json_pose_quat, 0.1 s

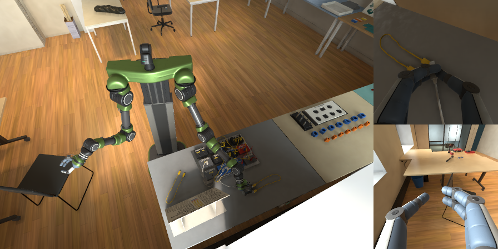R 464 -630 349, 16 -93 -34, -98 -19 8, 25, tips 0 -21 146, 12 20 147, -12 20 147. L 662 650 39, 26 65 -71, 75 -60 -28, 0, tips 0 8 142, 12 1 141, -12 -16 147. Base. Camera 1078 135 1520, -60 6 -80, 11 99 -1
{"right": {"position": [0.464, -0.630, 0.349], "rotation": [0.389, 0.648, -0.501, 0.421], "gripper": 0.025, "thumb": [0.000, -0.021, 0.146], "index": [0.012, 0.020, 0.147], "middle": [-0.012, 0.020, 0.147]}, "left": {"position": [0.662, 0.650, 0.039], "rotation": [0.272, -0.855, -0.352, -0.266], "gripper": 0.000, "thumb": [0.000, 0.008, 0.142], "index": [0.012, 0.001, 0.141], "middle": [-0.012, -0.016, 0.147]}, "base": [0.000, 0.000, 0.000]}

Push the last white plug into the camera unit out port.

{"right": {"thumb": [0.000, -0.022, 0.145], "index": [0.012, 0.021, 0.146], "middle": [-0.012, 0.021, 0.147]}, "left": {"position": [0.653, 0.636, 0.081], "rotation": [0.248, -0.863, -0.373, -0.233], "thumb": [0.000, -0.011, 0.132], "index": [0.012, 0.007, 0.137], "middle": [-0.012, 0.011, 0.134]}}
